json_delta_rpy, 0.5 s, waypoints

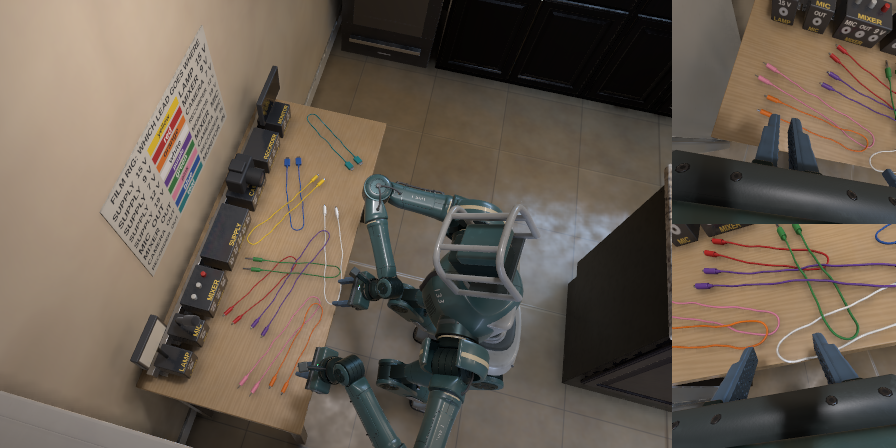R 402 41 858, 71 0 -70, 0 -100 0, 65. L 440 329 985, 61 0 -79, 0 -100 0, 12. Base. Camera 302 588 2429, 10 -44 -89, -97 -25 2

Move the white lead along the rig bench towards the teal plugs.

{"right": {"position": {"x": 1.2, "y": -0.7, "z": 0.2}, "rotation": {"roll": 0.0, "pitch": 0.2, "yaw": -0.1}}, "left": {"position": {"x": 0.4, "y": -0.6, "z": 0.0}, "rotation": {"roll": 0.1, "pitch": 0.0, "yaw": 0.0}}, "base": {"forward": -18.8, "left": 20.5, "turn_left": 0.2}}
